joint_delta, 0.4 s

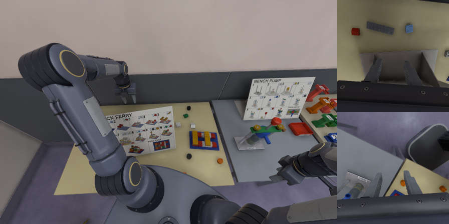R joints -46 16 -81 125 0 41 92, 301 -358 243, 0 0 -100, -82 57 0, 46. L joints 21 23 -4 94 -20 56 9, 435 419 249, 0 0 -100, 40 -92 0, 46. Torso joints 582. Base. Camera 41 26 827, 56 21 -81, 35 -94 0

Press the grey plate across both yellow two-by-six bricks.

L504546465488520456614500 B500500500
